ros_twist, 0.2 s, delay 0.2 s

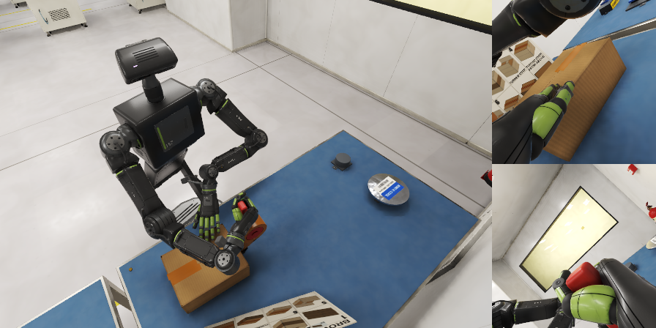R 473 -41 1113, -85 52 5, 51 83 23, 0, tips 51 67 95, 19 34 75, 5 32 75, -8 28 74, -19 28 73. L 344 -116 872, 12 -14 -98, -65 74 -19, 30, tips 55 -104 74, 27 -143 97, 4 -154 101, -18 -144 98, -40 -123 85. Base. Camera 844 -395 1851, -45 49 -75, 76 65 -3

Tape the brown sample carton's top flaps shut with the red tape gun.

right_twist: {linear: {x: -0.021, y: -0.066, z: 0.002}, angular: {x: 0.00, y: 0.00, z: 0.00}}
right_gripper: {position: 0.000}
right_thumb: {thumb_x: 0.000, thumb_y: 0.000, thumb_z: 0.000}
right_index: {index_x: 0.000, index_y: 0.000, index_z: 0.000}
right_middle: {middle_x: 0.000, middle_y: 0.000, middle_z: 0.000}
right_ring: {ring_x: 0.000, ring_y: 0.000, ring_z: 0.000}
right_little: {little_x: 0.000, little_y: 0.000, little_z: 0.000}
left_twist: {linear: {x: 0.000, y: 0.000, z: 0.000}, angular: {x: 0.01, y: 0.00, z: 0.02}}
left_gripper: {position: 0.015}
left_thumb: {thumb_x: 0.000, thumb_y: 0.000, thumb_z: 0.000}
left_index: {index_x: 0.000, index_y: 0.000, index_z: 0.000}
left_middle: {middle_x: 0.000, middle_y: -0.002, middle_z: -0.005}
left_ring: {ring_x: 0.000, ring_y: 0.000, ring_z: 0.000}
left_little: {little_x: 0.000, little_y: 0.000, little_z: 0.000}
cmd_vel: {linear: {x: 0.000, y: 0.000}, angular: {z: 0.00}}
